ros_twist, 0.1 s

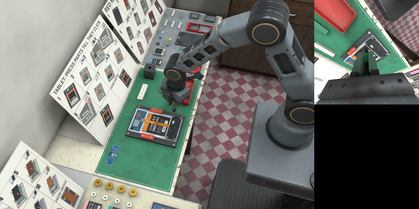R 472 -10 114, 1 1 -100, -84 54 0, 13. Base. Camera 294 742 1121, 19 -57 -80, -96 -30 -1

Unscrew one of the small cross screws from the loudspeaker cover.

twist: {linear: {x: 0.000, y: 0.000, z: -0.025}, angular: {x: 0.00, y: 0.00, z: 0.16}}
gripper: {position: 0.007}
cmd_vel: {linear: {x: 0.000, y: 0.000}, angular: {z: 0.00}}
